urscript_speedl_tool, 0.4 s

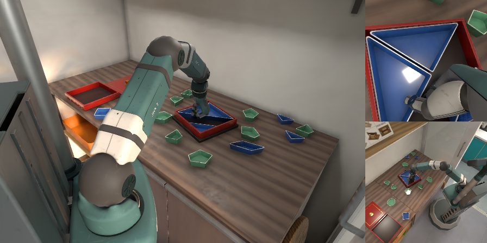R 58 599 944, -54 80 28, 75 60 -28, 0, tips 41 41 122, 19 40 117, 5 41 64. Base. Camera 640, 1 56 83, 100 -1 0

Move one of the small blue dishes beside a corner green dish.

speedl(in_tool([0.007, -0.019, -0.103, 0.00, 0.12, 0.11]), a=5)
rq_move(255)
set_thumb([0.000, 0.000, 0.000])
set_index([0.002, 0.026, 0.015])
set_middle([0.000, 0.000, 0.000])
set_base([0.000, 0.000, 0.000])
